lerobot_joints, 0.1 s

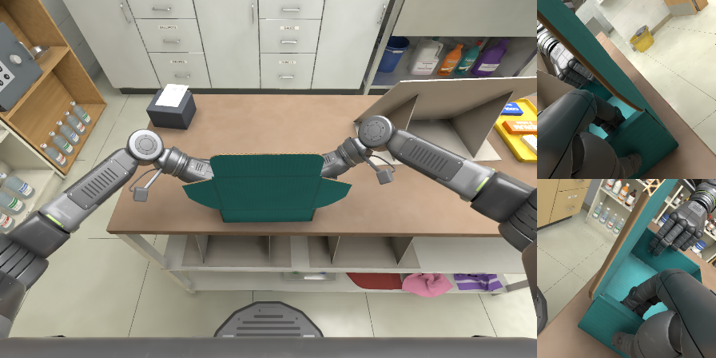R joints 53 41 -69 88 107 -66 -64, 397 -109 889, -14 14 -98, -12 98 15, 4, tips 14 36 125, 25 56 125, 7 55 123, -10 44 55, -22 42 51. L joints 35 40 -45 92 100 -70 -72, 394 115 887, -2 -27 -96, 14 95 -28, 6, tips 15 -35 124, 22 -57 124, 6 -55 123, -10 -44 56, -22 -42 51. Torso joints 372. Base. Head 0 55. Camera 63 0 1453, 57 0 -82, 0 -100 0
{"right_j1.pos": 52.8, "right_j2.pos": 41.4, "right_j3.pos": -68.8, "right_j4.pos": 87.8, "right_j5.pos": 107.5, "right_j6.pos": -66.1, "right_j7.pos": -64.5, "right_grip.pos": 5, "right_thumb_x.pos": 14.2, "right_thumb_y.pos": 35.9, "right_thumb_z.pos": 124.5, "right_index_x.pos": 24.9, "right_index_y.pos": 55.9, "right_index_z.pos": 125.2, "right_middle_x.pos": 7.0, "right_middle_y.pos": 54.7, "right_middle_z.pos": 122.9, "right_ring_x.pos": -10.3, "right_ring_y.pos": 43.7, "right_ring_z.pos": 55.3, "right_little_x.pos": -21.9, "right_little_y.pos": 41.7, "right_little_z.pos": 50.9, "left_j1.pos": 34.5, "left_j2.pos": 40.3, "left_j3.pos": -45.4, "left_j4.pos": 91.8, "left_j5.pos": 100.1, "left_j6.pos": -69.9, "left_j7.pos": -72.4, "left_grip.pos": 6, "left_thumb_x.pos": 14.8, "left_thumb_y.pos": -34.8, "left_thumb_z.pos": 123.6, "left_index_x.pos": 22.3, "left_index_y.pos": -56.9, "left_index_z.pos": 124.2, "left_middle_x.pos": 6.3, "left_middle_y.pos": -55.1, "left_middle_z.pos": 123.0, "left_ring_x.pos": -10.1, "left_ring_y.pos": -44.0, "left_ring_z.pos": 55.5, "left_little_x.pos": -21.8, "left_little_y.pos": -41.6, "left_little_z.pos": 50.5, "t1.pos": 372.1, "forward.pos": 0.0, "left.pos": 0.0, "turn_left.pos": 0.0, "pan.pos": 0.0, "tilt.pos": 55.0}

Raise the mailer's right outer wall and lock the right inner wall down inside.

{"right_j1.pos": 52.9, "right_j2.pos": 41.2, "right_j3.pos": -68.7, "right_j4.pos": 87.5, "right_j5.pos": 107.8, "right_j6.pos": -66.5, "right_j7.pos": -64.7, "right_grip.pos": 0, "right_thumb_x.pos": 16.8, "right_thumb_y.pos": 63.2, "right_thumb_z.pos": 112.9, "right_index_x.pos": 20.0, "right_index_y.pos": 39.5, "right_index_z.pos": 118.3, "right_middle_x.pos": 5.9, "right_middle_y.pos": 46.8, "right_middle_z.pos": 119.0, "right_ring_x.pos": -10.5, "right_ring_y.pos": 43.1, "right_ring_z.pos": 55.4, "right_little_x.pos": -21.4, "right_little_y.pos": 41.8, "right_little_z.pos": 51.0, "left_j1.pos": 35.8, "left_j2.pos": 38.2, "left_j3.pos": -46.9, "left_j4.pos": 87.1, "left_j5.pos": 101.3, "left_j6.pos": -73.5, "left_j7.pos": -71.6, "left_grip.pos": 0, "left_thumb_x.pos": 16.0, "left_thumb_y.pos": -49.6, "left_thumb_z.pos": 118.6, "left_index_x.pos": 22.0, "left_index_y.pos": -53.4, "left_index_z.pos": 123.0, "left_middle_x.pos": 6.2, "left_middle_y.pos": -53.4, "left_middle_z.pos": 121.9, "left_ring_x.pos": -10.0, "left_ring_y.pos": -42.8, "left_ring_z.pos": 56.0, "left_little_x.pos": -22.0, "left_little_y.pos": -41.7, "left_little_z.pos": 51.4, "t1.pos": 371.6, "forward.pos": 0.0, "left.pos": 0.0, "turn_left.pos": 0.0, "pan.pos": 0.0, "tilt.pos": 55.0}
